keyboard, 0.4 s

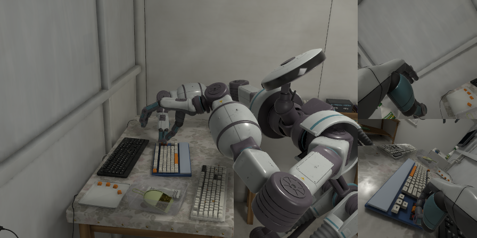R -73 839 1897, 1 100 0, -10 0 -99, 0, tips 24 49 133, 28 65 135, 9 54 93. L -73 489 1233, -52 85 5, 85 52 -9, 77, tips 21 -9 153, 30 -107 154, 6 -107 154. Base. Camera 873, 0 34 94, 100 -1 0

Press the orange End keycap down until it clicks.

R> f9 thumb 2 14 -7 index 2 -13 -8 middle 0 0 -7
